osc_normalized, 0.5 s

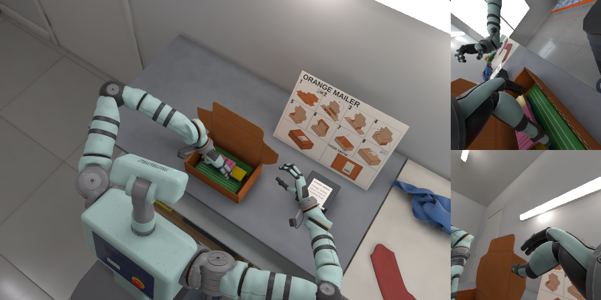R 500 -216 1027, 10 96 -26, 59 15 79, 30, tips 13 18 105, 18 61 105, 4 61 105. L 439 5 903, 5 0 -100, -4 100 0, 81, tips 13 12 103, 18 -90 104, 4 -90 105. Base. Camera -121 -403 2300, 40 27 -87, 57 -82 1

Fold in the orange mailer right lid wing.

[0.000, 0.000, 0.000, 0.000, 0.000, 0.000, 0.26, 0.000, 0.000, 0.000, 0.000, 0.000, 0.000, 0.000, 0.000, 0.000, -0.004, -0.004, -0.058, 0.000, 0.000, 0.000, -0.80, -0.006, -0.065, 0.007, 0.001, 0.063, 0.008, 0.000, 0.063, 0.000, 0.000, 0.000, 0.000]
